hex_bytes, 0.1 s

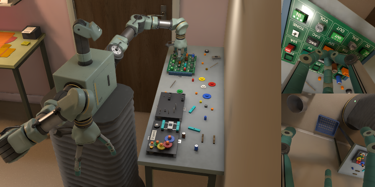R -214 843 805, 0 100 0, 38 0 93, 142, tips 0 -82 147, 71 41 147, -71 41 147. L 213 1107 1905, 0 100 0, -74 0 67, 0, tips 0 6 147, 6 -4 147, -6 -4 147. Base. Camera 1164, -3 59 81, 100 4 0

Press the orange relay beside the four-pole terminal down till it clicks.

80180C7FB80780180000080080080080080080080080080083379C7A07FD7FE890EFB80086380F85B7CD8157A67CD815800800800
